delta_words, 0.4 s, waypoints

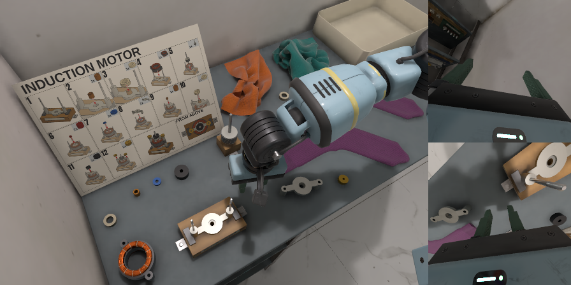R 88 625 281, -1 100 0, -99 -1 -16, 34. L 169 856 -397, -60 76 25, -33 6 -94, 110. Base. Camera 1507, 0 84 54, 100 0 0

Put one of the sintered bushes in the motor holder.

R left 25 down 9 away 39 cw 28 L right 0 B500500500
